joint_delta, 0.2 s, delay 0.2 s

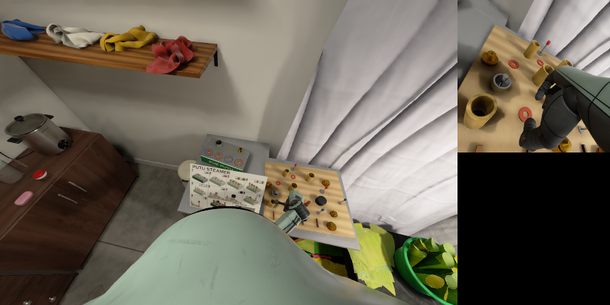R joints 58 3 82 17 -53 -29, 401 -374 817, 0 0 -100, 81 -58 0, 27, tips 22 24 129, 22 87 131, 8 52 89, -13 49 80. Torso joints 793. Base. Camera 104 30 1767, 60 -6 -80, -7 -100 2

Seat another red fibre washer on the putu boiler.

R500509441513547480500t500500500m500500500r500500500
